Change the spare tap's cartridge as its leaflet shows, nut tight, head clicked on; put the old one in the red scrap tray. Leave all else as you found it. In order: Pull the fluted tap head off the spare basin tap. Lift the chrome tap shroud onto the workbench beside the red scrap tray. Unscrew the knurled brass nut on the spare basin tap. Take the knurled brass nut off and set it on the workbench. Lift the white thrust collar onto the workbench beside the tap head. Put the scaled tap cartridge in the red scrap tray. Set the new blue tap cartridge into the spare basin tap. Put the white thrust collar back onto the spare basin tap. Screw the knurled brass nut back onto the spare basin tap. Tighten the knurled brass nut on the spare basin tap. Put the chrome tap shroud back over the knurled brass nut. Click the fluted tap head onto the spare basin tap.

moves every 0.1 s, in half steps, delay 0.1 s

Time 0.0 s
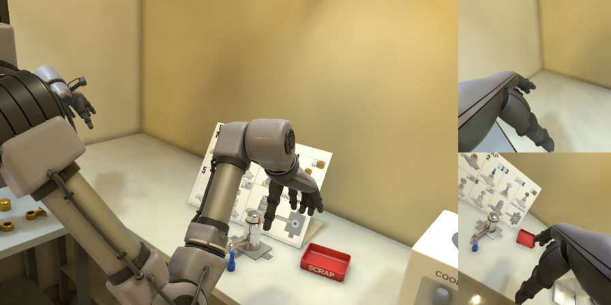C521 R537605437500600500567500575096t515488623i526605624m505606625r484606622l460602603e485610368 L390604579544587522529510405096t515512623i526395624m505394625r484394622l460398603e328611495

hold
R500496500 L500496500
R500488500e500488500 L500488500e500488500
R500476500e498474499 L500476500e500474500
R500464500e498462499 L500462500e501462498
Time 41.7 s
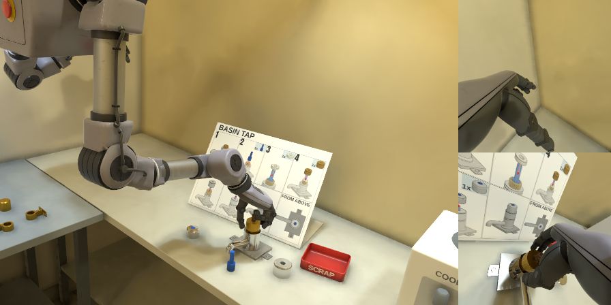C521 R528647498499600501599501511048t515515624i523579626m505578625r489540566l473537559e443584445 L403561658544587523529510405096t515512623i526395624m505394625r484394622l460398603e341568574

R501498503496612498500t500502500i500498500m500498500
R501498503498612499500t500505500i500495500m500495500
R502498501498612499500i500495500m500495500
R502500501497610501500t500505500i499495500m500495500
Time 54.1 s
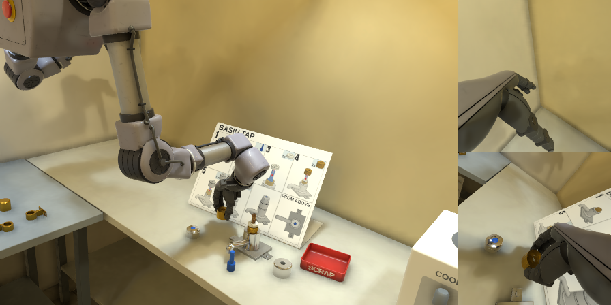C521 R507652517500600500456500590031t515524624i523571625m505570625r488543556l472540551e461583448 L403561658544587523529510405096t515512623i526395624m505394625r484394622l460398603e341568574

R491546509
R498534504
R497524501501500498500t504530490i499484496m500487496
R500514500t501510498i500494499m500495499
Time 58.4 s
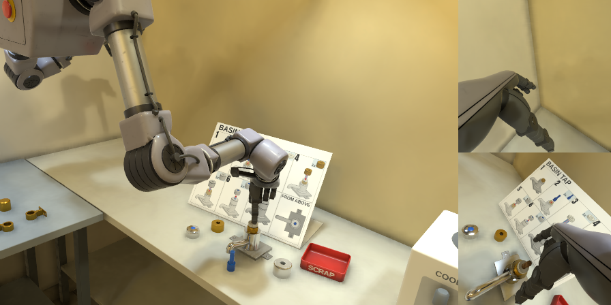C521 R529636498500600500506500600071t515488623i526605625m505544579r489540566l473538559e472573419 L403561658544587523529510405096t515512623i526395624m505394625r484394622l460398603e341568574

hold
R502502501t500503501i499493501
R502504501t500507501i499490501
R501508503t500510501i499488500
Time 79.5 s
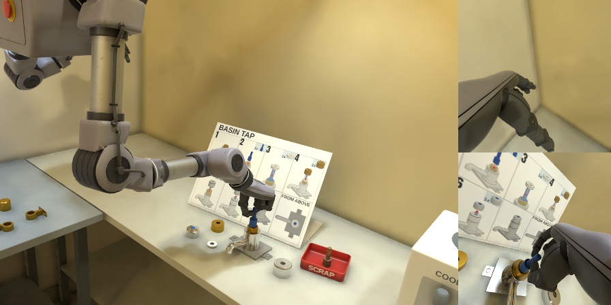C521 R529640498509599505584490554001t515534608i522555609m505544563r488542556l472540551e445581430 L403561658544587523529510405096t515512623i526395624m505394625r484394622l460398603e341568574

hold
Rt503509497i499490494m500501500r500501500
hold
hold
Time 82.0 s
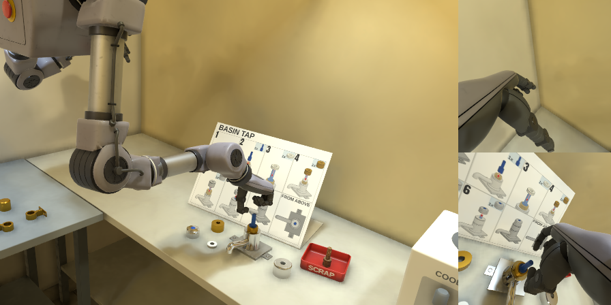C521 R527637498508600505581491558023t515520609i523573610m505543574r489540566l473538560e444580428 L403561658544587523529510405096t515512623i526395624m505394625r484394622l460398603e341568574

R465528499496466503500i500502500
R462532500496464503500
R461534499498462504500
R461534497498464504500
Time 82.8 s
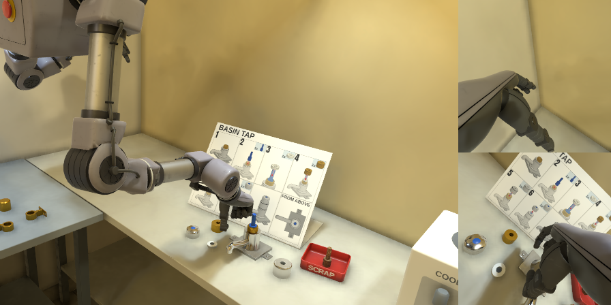C521 R511651497503600502538497592028t515516608i524577610m505543574r489540566l473538560e443579423 L403561658544587523529510405096t515512623i526395624m505394625r484394622l460398603e341568574

R461534499498464504500
R464532501498466504500
R471526500496472503500
R479518501498478504500
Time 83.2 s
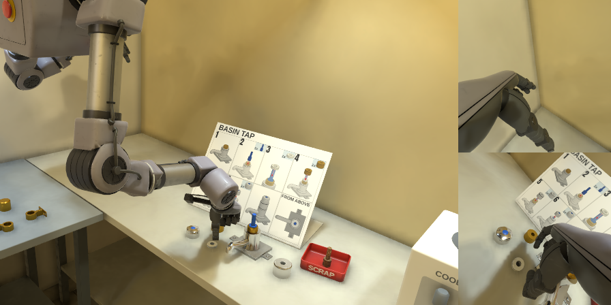C521 R504657497501600501517499599028t515516608i524577610m505543574r489540566l473538560e444579424 L403561658544587523529510405096t515512623i526395624m505394625r484394622l460398603e341568574

R485512499499486502500
R492508498499492502500
R494506499499496502500
R497504501500496500500
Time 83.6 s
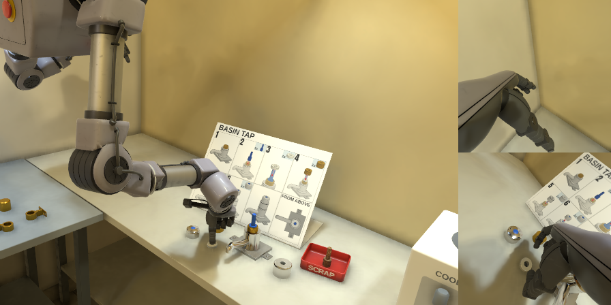C521 R501659497500600500508500600028t515516608i524577610m505543574r489540566l473538560e445579425 L403561658544587523529510405096t515512623i526395624m505394625r484394622l460398603e341568574

hold
hold
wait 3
R502508501t500503500i500499499
R505518504t501505500i500496499m500500499r500500499l500500499
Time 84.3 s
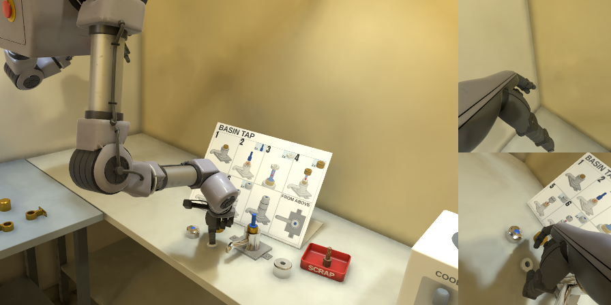C521 R501660497500600500506500600028t515516608i524577610m505543574r489540566l473538560e445579425 L403561658544587523529510405096t515512623i526395624m505394625r484394622l460398603e341568574

R505532504t500502500i500499500m500500501r500501500l500500499
R503540504t500503500i500497500m500500499r500500499
R502536501t499500500i500499500m500500501r500500501l500500501
R502524501t500504500i500496500l500500501
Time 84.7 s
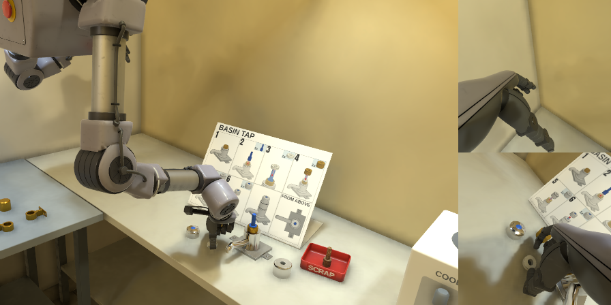C521 R502665498500600500506500600024t516520608i523574609m505543574r489540566l473538559e446580429 L403561658544587523529510405096t515512623i526395624m505394625r484394622l460398603e341568574

R500512500i499495500
Rt500504500
Ri500496501
Ri500496501
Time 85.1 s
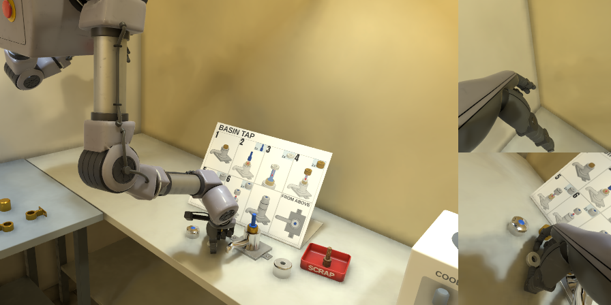C521 R502668498500600500506500600018t515523608i523569609m505543574r489540566l473538560e447581430 L403561658544587523529510405096t515512623i526395624m505394625r484394622l460398603e341568574

Rt500502501i499496501
Rt500502500i499495500
Rt500499500i500499500
R499504497t500501499i500498499m500500499r500500499l500500499
Rt501504499i500496498m500500497r500500497l500500497
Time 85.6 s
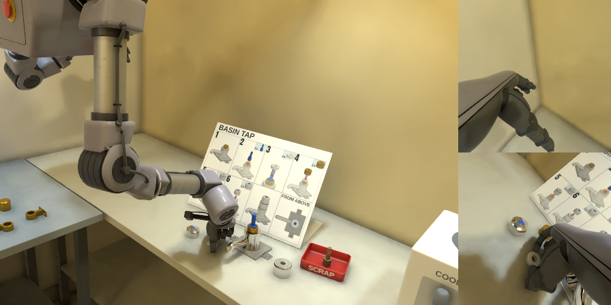C521 R502668498500600500506500600014t515525608i522564609m505543574r489540566l473538560e447581430 L403561658544587523529510405096t515512623i526395624m505394625r484394622l460398603e341568574

Rt501506499i500495498
R498500499m500500497r500500497l500500497
R498490499t501506499i500494498m500500497r500500497l500500498
R500478500m500500497r500500497l500500498
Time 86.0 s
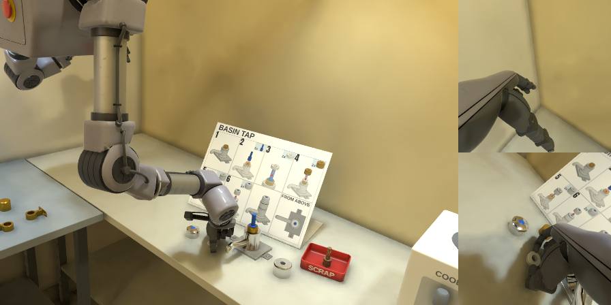C521 R502668498500600500506500600012t515526608i522564609m505543571r489540563l473538556e447581430 L403561658544587523529510405096t515512623i526395624m505394625r484394622l460398603e341568574

R504464500i500493498m500500497r500500497l500500498
R509454500
R520440501t501507498m500500497r500501497l500501498
R533428500
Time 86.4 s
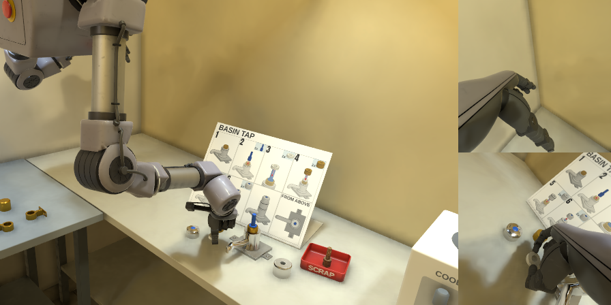C521 R504658498500600500506500600012t515526608i522564610m505543567r489541559l473538554e447580426 L403561658544587522529510405096t515512623i526395624m505394625r484394622l460398603e341568574

R548414501m500500497r500501498l500501498
R556414503
R569426504m500501498r500501498l500501499
R580446505
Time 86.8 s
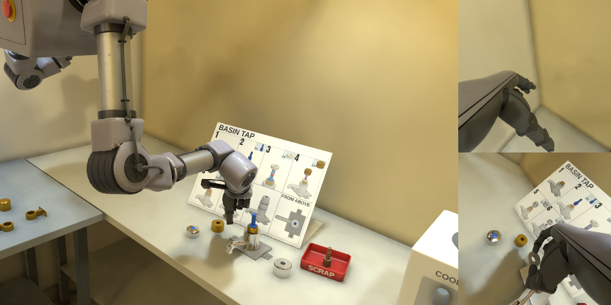C521 R513643498500600500506500600012t515526608i522564610m505543564r488542557l473539552e455577420 L403561658544587522529510405096t515512623i526395624m505394625r484394622l460398603e341568574

R575472505
R561492502
R538502500
R524504500
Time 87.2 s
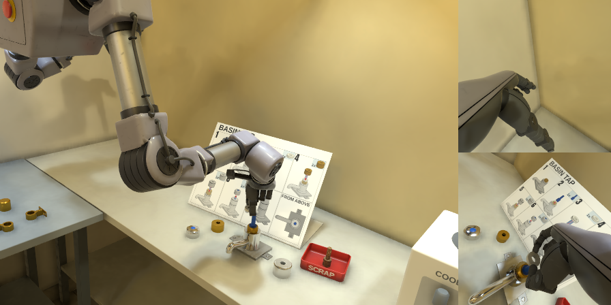C521 R527638499500600500506500600013t515526608i522564610m505544563r488542556l472539552e469574420 L403561658544587523529510405096t515512623i526395624m505394625r484394622l460398603e341568574

R513504500
R506502501
hold
hold
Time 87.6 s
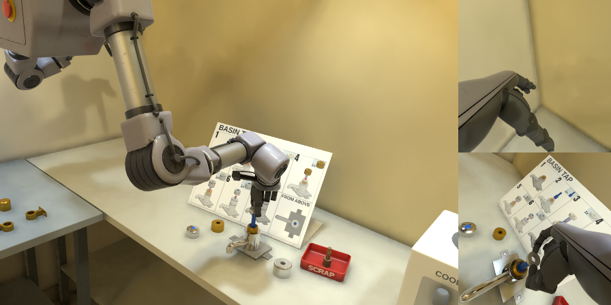C521 R530638499500600500506500600013t515526608i522564610m505544563r488542556l472539552e472574422 L403561658544587523529510405096t515512623i526395624m505394625r484394622l460398603e341568574

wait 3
R499506497
R500510496
R500512496
R501510498
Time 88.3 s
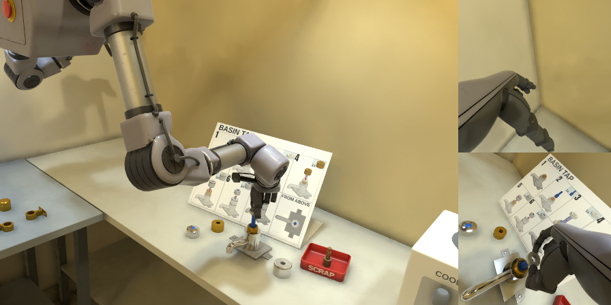C521 R530640498500600500506500600013t515526608i522564610m505544563r488542556l472539552e472574422 L403561658544587523529510405096t515512623i526395624m505394625r484394622l460398603e341568574

R500510500
R500508500
hold
hold
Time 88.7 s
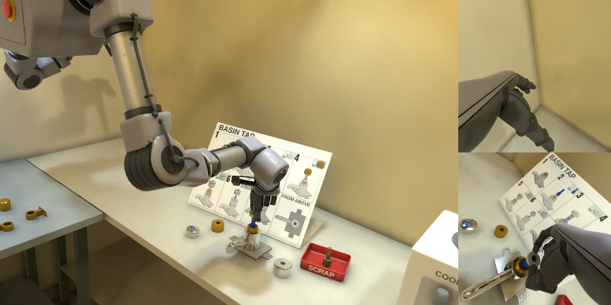C521 R530642498500600500506500600013t515526608i522564610m505544563r488542556l472539552e471574423 L403561658544587523529510405096t515512623i526395624m505394625r484394622l460398603e341568574

hold
R500510500
R500522500
R499532502
R500534500t501505499i500495498r500501500l500501499
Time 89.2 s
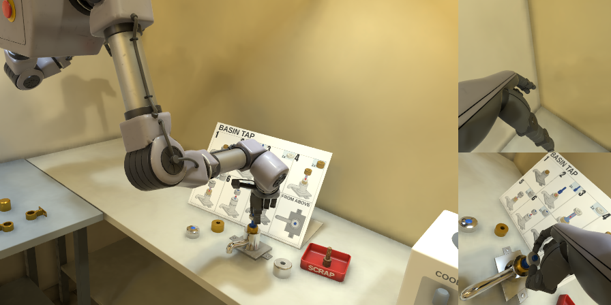C521 R530644498500600500506500600013t515526608i522564610m505544563r488542556l472539552e471575424 L403561658544587523529510405096t515512623i526395624m505394625r484394622l460398603e341568574

R500528500t500502499i500498499r500501500l500501500
R500516500t500499500i500501500r500499500l500499500
R500508500r500499500l500499501
Rt500499500
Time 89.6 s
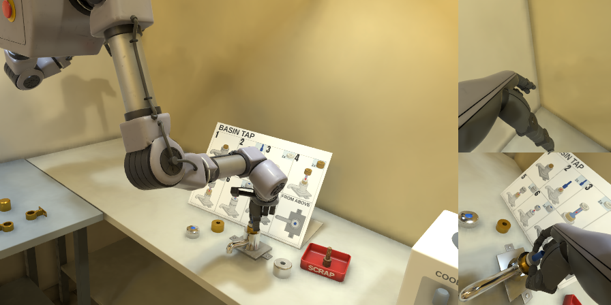C521 R530649498500600500506500600014t515526608i523565610m505544563r488542556l472539551e470576427 L403561658544587523529510405096t515512623i526395624m505394625r484394622l460398603e341568574

Rt500498500i500501500
Rt500496500i500503500
Rt501492500i501509500m500499503r500499503l500499502
Rm500500506r500499505l500499504
Rt500498500m500499507r500498508l500499505
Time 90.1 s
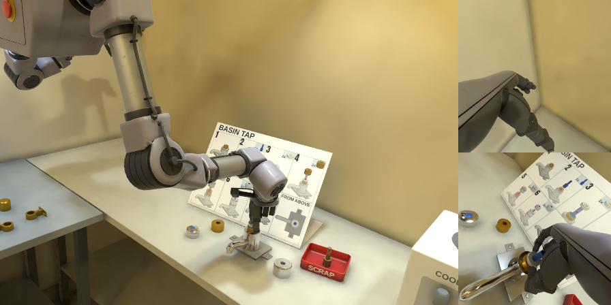C521 R530650498500600500506500600020t515521608i523569610m505544564r488542556l473539552e470576427 L403561658544587523529510405096t515512623i526395624m505394625r484394622l460398603e341568574

Rt500501500i500501500m500500506r500499506l500499505
R500498500m500500505r500500505
R500486500l500500502
R500472500l500500501
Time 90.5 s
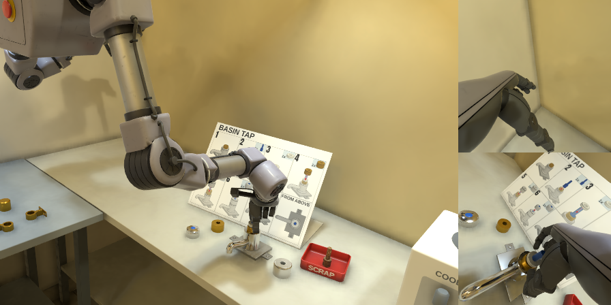C521 R530649498500600500506500600025t515519608i523574610m505543573r489540565l473538559e470576426 L403561658544587523529510405096t515512623i526395624m505394625r484394622l460398603e341568574

R500456500m500500501r500500501
R499444502t500499500i500501500
R496448503t500495502i500505502
R489464510500496500500t500492506i501508506
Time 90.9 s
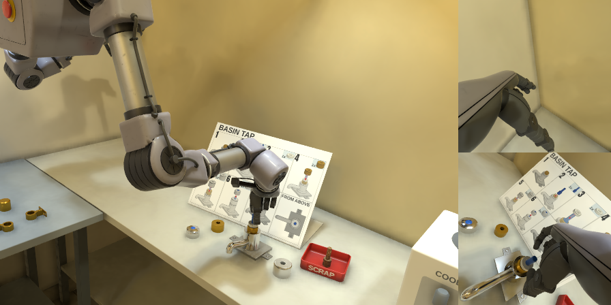C521 R530641498500600500506500600025t515519608i523574610m505543574r489540566l473538559e471574422 L403561658544587522529510405096t515512623i526395624m505394625r484394622l460398603e341568574

R474492521499488502500t500490511i501510510
R460520537499480502500t500489513i501511513
R445542549500472500500t500490510i501510509
R435554558500466500500t500489505i501509504
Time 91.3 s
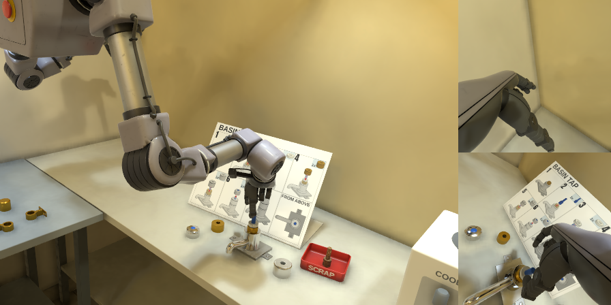C521 R524640504500600500496500600046t515505622i524589624m505543574r489540566l473538559e467578429 L403561658544587523529510405096t515512623i526395624m505394625r484394622l460398603e341568574

R431556560500466500500
R438552557500468500500t500496500
R447544546500474500500
R461532535500480500500
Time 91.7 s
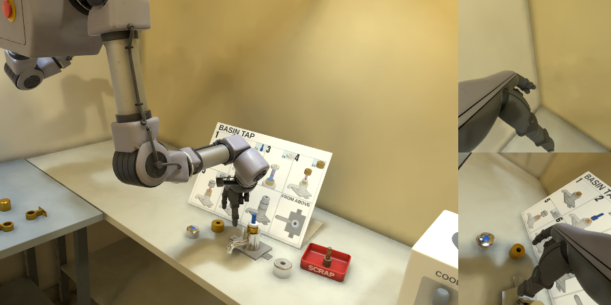C521 R512650514500600500475500597057t515497625i525595625m505543574r489540566l473538559e460582442 L403561658544587523529510405096t515512623i526395624m505394625r484394622l460398603e341568574

R476520522500486500500
R484512515500492500500
R490508506500496500500
R496504503
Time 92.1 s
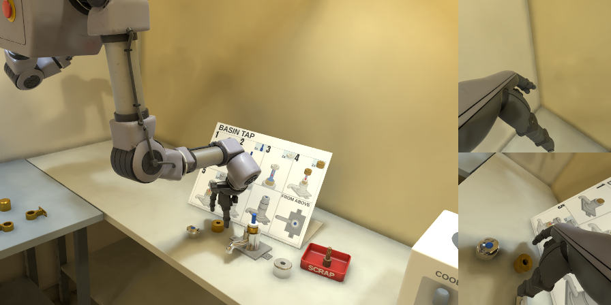C521 R505655520500600500465500594058t515497624i525596625m505543574r489540566l473538559e457584449 L403561658544587523529510405096t515512623i526395624m505394625r484394622l460398603e341568574

R499502502
hold
hold
hold
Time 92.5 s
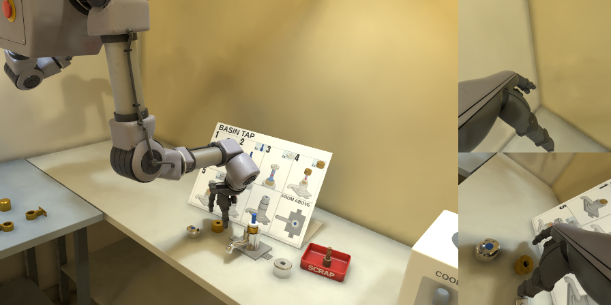C521 R505656520500600500464500593058t515497624i525596625m505543574r489540566l473538559e457584450 L403561658544587523529510405096t515512623i526395624m505394625r484394622l460398603e341568574

hold
Rt500499500i500502500m500500504
Rt500496500i500505500m500505522
Rt500494500i501507500m500528544
Rt500493499m500552544
Ri500504499m500555526
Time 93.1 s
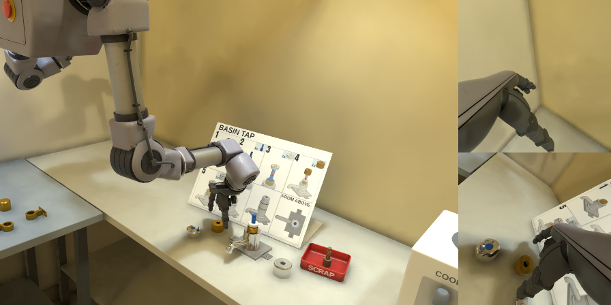C521 R505655520500600500464500593067t515493624i526601625m505549599r489540566l473538559e457584450 L403561658544587523529510405096t515512623i526395624m505394625r484394622l460398603e341568574

Rm500537506
Rm500516500
hold
hold
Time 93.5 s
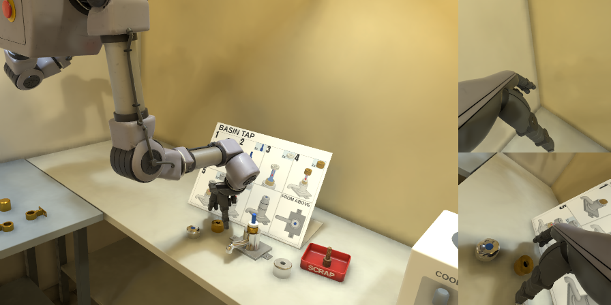C521 R505656520500600500464500593096t515488623i526603625m505605625r489540566l473538559e457584450 L403561658544587523529510405096t515512623i526395624m505394625r484394622l460398603e341568574

hold
R500502500t500507501i500498500m500497500
R498504499t500511501i499494500m500493500
R498506499t500513501i499492500m500490500
R498508499t500511500i499493499m500489500
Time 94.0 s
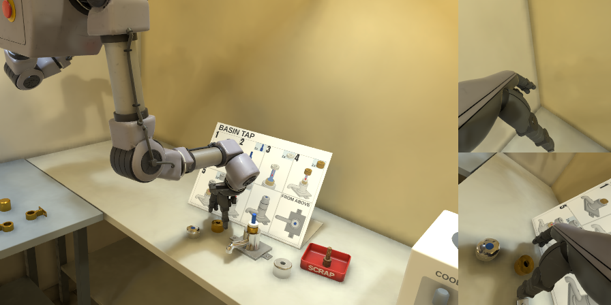C521 R505656520500600500464500593087t515497624i525597627m505601625r489540566l473538559e457584450 L403561658544587523529510405096t515512623i526395624m505394625r484394622l460398603e341568574

R498508499t500511500i499493499m500489500
R498508499t500506500i499492500m500489500
R498508499t500506500i499490500m500489500
R497510501t500506500i500499500m500499500
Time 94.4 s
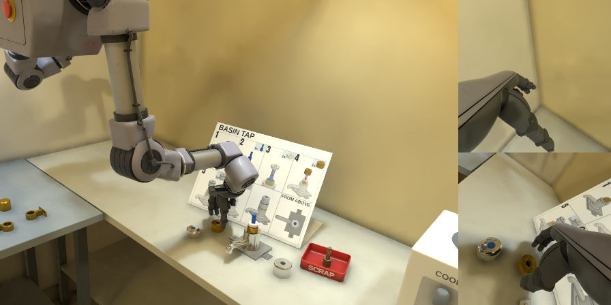C521 R504658520500600500464500593064t515508624i524587626m505587625r489540566l473538559e457584450 L403561658544587523529510405096t515512623i526395624m505394625r484394622l460398603e341568574

R499508502t501519498i500494500m500495499r500500498l500500498
R500508500t500501500i500499500m500497500r500499500l500500501
R499508497t500504500i500496500m500495500l500500501
R499510497t499492501m500499501r500500501l500500501
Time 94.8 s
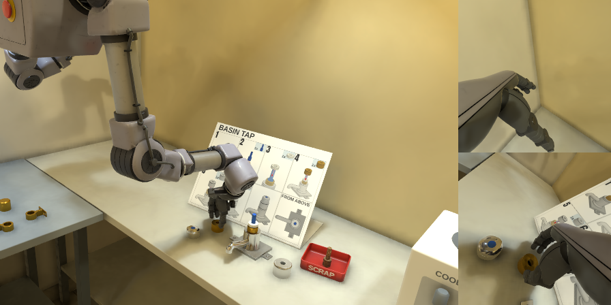C521 R504660520500600500464500593049t515518624i524582626m505581625r489540566l473537559e457584451 L403561658544587523529510405096t515512623i526395624m505394625r484394622l460398603e341568574

R498510499
R499508502t500501500i500499500m500498500
R500508500t500505500i500495500m500494500
R500508500
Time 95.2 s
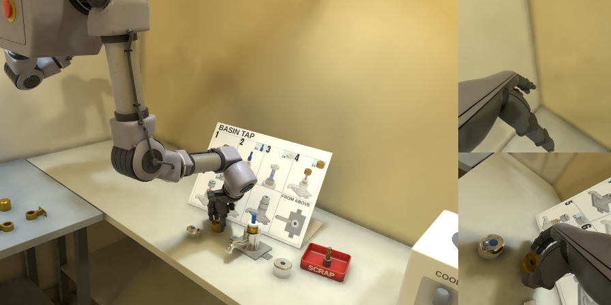C521 R504662520500600500464500593047t515516625i523579626m505578626r489540566l473538560e457584452 L403561658544587523529510405096t515512623i526395624m505394625r484394622l460398603e341568574

R501508498t500505500i500495500m500494500
R502506501t500504500i499494500m500494500
Rt500504500i499494500m500494500
Rt500504500i499494500m500494500
